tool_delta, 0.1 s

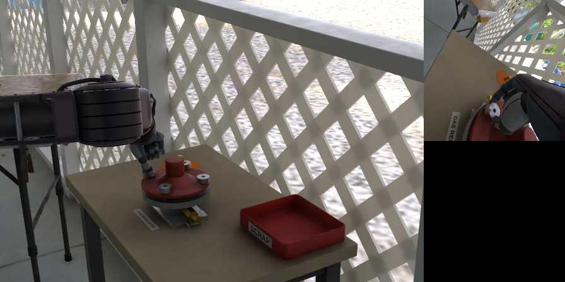R -150 530 1192, 11 99 0, 0 0 100, 4, tips -1 28 102, 16 53 103, 5 37 53, -9 36 47, -18 35 43. Base. Camera 613, -1 36 93, 100 3 0

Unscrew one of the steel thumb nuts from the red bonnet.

R499501498500500500496t513529486i503472484m500500500r500499500l501499500 B500500500
